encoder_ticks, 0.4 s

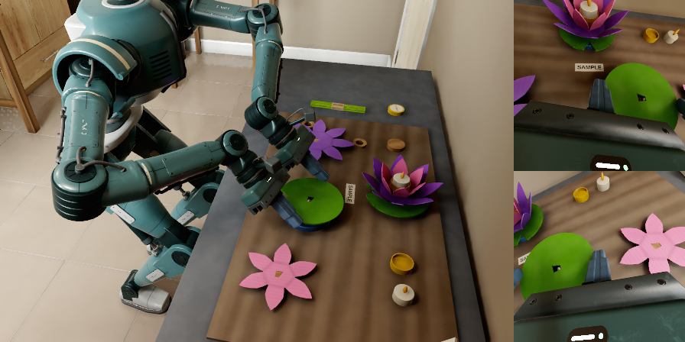R joints 76 69 -91 122 -152 69 83, 516 -328 800, 73 -21 -65, -27 -96 2, 0. L joints 94 -13 -111 73 -134 64 93, 556 -172 801, 75 -16 -64, -22 -98 -2, 0. Torso joints 244. Base. Camera 581 -957 1472, -17 74 -65, 97 22 -1
2918,2834,1007,3439,323,2835,2993,0,3112,1899,788,2876,520,2776,3105,0,244,0,0,2048

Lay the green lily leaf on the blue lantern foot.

2918,2845,1012,3451,329,2821,2988,0,3112,1888,796,2878,518,2772,3109,0,244,0,0,2048
